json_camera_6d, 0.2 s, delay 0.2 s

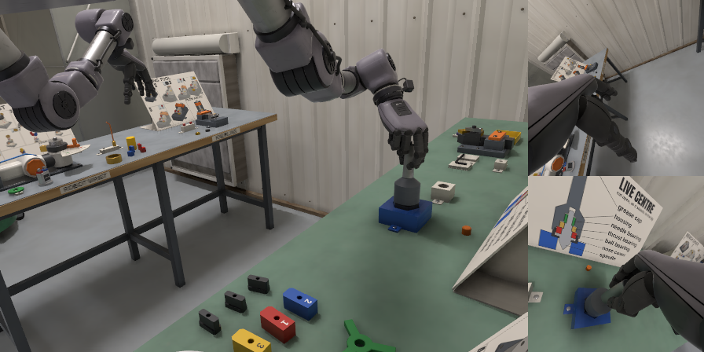R 324 -33 871, 9 93 36, 33 31 -89, 15, tips 13 31 124, 22 62 126, 5 62 125, -12 43 56, -28 40 51. L -360 -231 1129, 8 93 36, -29 37 -88, 96, tips 15 12 123, 26 -105 124, 5 -106 125, -16 -106 122, -40 -102 103. Base. Camera 455, -8 -93 -36
{"right": {"position": [0.324, -0.033, 0.871], "rotation": [0.939, -0.198, 0.280, 0.332, 0.314, -0.890], "gripper": 0.015, "thumb": [0.013, 0.031, 0.124], "index": [0.022, 0.062, 0.126], "middle": [0.005, 0.062, 0.125], "ring": [-0.012, 0.043, 0.056], "little": [-0.028, 0.040, 0.051]}, "left": {"position": [-0.360, -0.231, 1.129], "rotation": [0.954, 0.033, -0.298, -0.289, 0.368, -0.884], "gripper": 0.096, "thumb": [0.015, 0.012, 0.123], "index": [0.026, -0.105, 0.124], "middle": [0.005, -0.106, 0.125], "ring": [-0.016, -0.106, 0.122], "little": [-0.040, -0.102, 0.103]}, "base": [0.000, 0.000, 0.000]}

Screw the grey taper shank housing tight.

{"right": {"position": [0.325, -0.034, 0.872], "rotation": [0.996, -0.087, -0.007, 0.025, 0.361, -0.932], "gripper": 0.001, "thumb": [0.022, 0.068, 0.107], "index": [0.020, 0.041, 0.118], "middle": [0.005, 0.045, 0.117], "ring": [-0.012, 0.043, 0.056], "little": [-0.027, 0.040, 0.051]}, "left": {"position": [-0.360, -0.231, 1.129], "rotation": [0.954, 0.032, -0.299, -0.289, 0.367, -0.884], "gripper": 0.096, "thumb": [0.015, 0.012, 0.123], "index": [0.026, -0.105, 0.124], "middle": [0.005, -0.106, 0.125], "ring": [-0.016, -0.106, 0.122], "little": [-0.040, -0.102, 0.103]}, "base": [0.000, 0.000, 0.000]}
